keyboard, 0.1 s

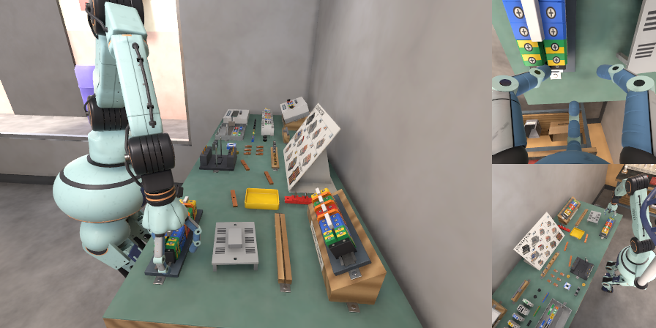R -163 437 413, 6 100 -4, 83 -7 -56, 71, tips 0 -44 147, 38 22 147, -37 22 146. Base. Camera 1328, 1 44 90, 100 -1 0

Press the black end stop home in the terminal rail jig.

> f6
